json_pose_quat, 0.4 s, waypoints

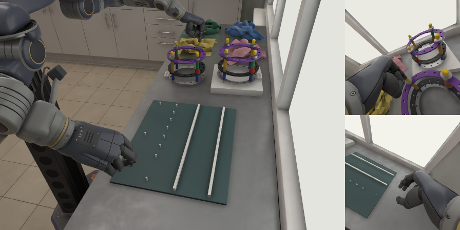R 379 -452 231, 3 34 -94, 100 -9 0, 24, tips 15 27 125, 24 66 125, 7 67 125, -10 40 66, -22 39 60. L 562 346 168, 22 -4 -98, -95 -23 -20, 0, tips 21 -44 80, 17 -46 124, 6 -44 74, -10 -40 66, -22 -39 60. Base. Camera 548 -822 641, -9 78 -62, 100 8 -4
{"right": {"position": [0.379, -0.452, 0.231], "rotation": [0.118, -0.727, -0.664, -0.127], "gripper": 0.024, "thumb": [0.015, 0.027, 0.125], "index": [0.024, 0.066, 0.125], "middle": [0.007, 0.067, 0.125], "ring": [-0.010, 0.040, 0.066], "little": [-0.022, 0.039, 0.060]}, "left": {"position": [0.562, 0.346, 0.168], "rotation": [0.052, -0.777, 0.619, -0.099], "gripper": 0.000, "thumb": [0.021, -0.044, 0.080], "index": [0.017, -0.046, 0.124], "middle": [0.006, -0.044, 0.074], "ring": [-0.010, -0.040, 0.066], "little": [-0.022, -0.039, 0.060]}, "base": [0.000, 0.000, 0.000]}

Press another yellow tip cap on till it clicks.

{"right": {"position": [0.378, -0.452, 0.231], "rotation": [0.117, -0.727, -0.664, -0.128], "thumb": [0.015, 0.027, 0.124], "index": [0.024, 0.067, 0.125], "middle": [0.006, 0.067, 0.125], "little": [-0.021, 0.039, 0.060]}, "left": {"position": [0.561, 0.346, 0.173], "rotation": [0.052, -0.777, 0.620, -0.098], "thumb": [0.022, -0.044, 0.080], "index": [0.018, -0.047, 0.124], "middle": [0.006, -0.044, 0.075]}}
